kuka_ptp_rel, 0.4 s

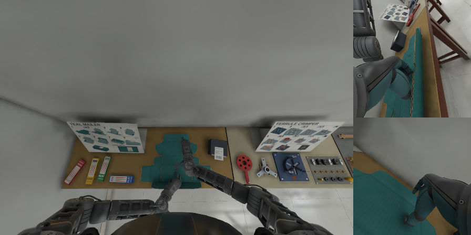R joints 2 23 -70 83 -60 -53 103, 356 -50 790, 38 3 -93, 92 9 38, 41, tips 15 6 121, 16 80 121, 6 44 74, -10 40 66. L joints -1 31 -95 95 -57 -54 57, 116 21 779, 39 16 -91, -50 86 -6, 37, tips 14 -20 125, 22 -74 126, 4 -70 125, -12 -70 122. Torso joints 557. Base. Head 0 69. Camera 216 0 1695, 36 0 -93, 0 -100 0

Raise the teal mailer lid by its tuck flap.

R: PTP_REL {A1 4.22, A2 -1.38, A3 3.12, A4 -0.80, A5 16.86, A6 3.31, A7 -12.87}
R: GRIP(29.3)
R: SET_thumb({thumb_x 1.1, thumb_y 13.0, thumb_z -14.0})
R: SET_index({index_x 1.1, index_y -7.6, index_z -14.1})
L: PTP_REL {A1 -0.12, A2 0.01, A3 -0.06, A4 -0.01, A5 -0.10, A6 -0.07, A7 0.07}
L: GRIP(16.1)
L: SET_thumb({thumb_x 0.5, thumb_y -2.9, thumb_z -1.4})
L: SET_index({index_x -1.0, index_y 2.6, index_z -0.6})
